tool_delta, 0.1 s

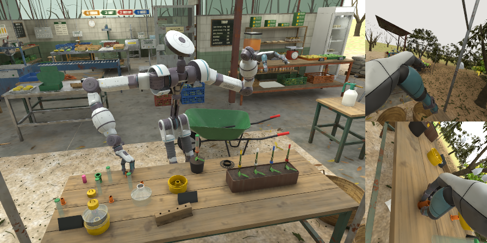R -418 1010 1327, -11 95 -30, 90 -4 -43, 16, tips 21 36 153, 34 75 155, 9 70 155. L 646 327 1618, 26 55 -79, -90 44 1, 119, tips 21 14 152, 30 -130 154, 6 -130 154. Base. Camera 1041, -1 42 91, 100 2 0

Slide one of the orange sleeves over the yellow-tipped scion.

R497500492500500500484t501508499i500497499m500500499 L500500500t500500500i500500500m500500500 B500500500
